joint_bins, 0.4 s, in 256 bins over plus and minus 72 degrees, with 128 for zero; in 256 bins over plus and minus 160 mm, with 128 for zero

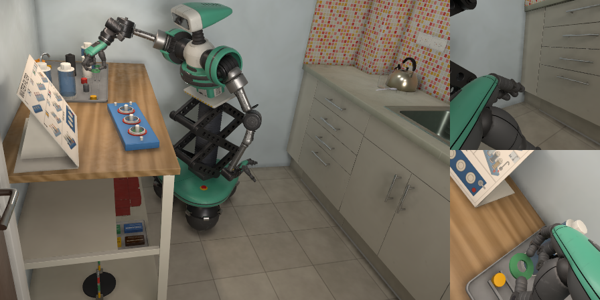R joints 124 29 -88 87 73 -82 59, 641 -62 984, 0 0 -100, 100 -1 0, 19, tips 17 23 106, 17 70 108, 6 45 64, -10 42 58, -21 41 52. L joints -7 35 -39 61 59 -100 -125, -112 350 433, -77 32 -55, 60 63 -48, 96, tips 15 12 123, 21 -106 124, 4 -106 125, -13 -107 122, -28 -104 102. Torso joints 129. Base. Camera 1341 1540 1532, -62 -63 -47, -75 66 12

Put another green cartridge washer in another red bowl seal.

124 103 133 108 129 135 114 13 128 128 128 128 128 128 128 128 128 128 128 128 128 128 128 128 128 128 128 128 128 128 255 128 128 128 128 128 128 128 128 128 128 128 128 128 128 128 128 128 128 128
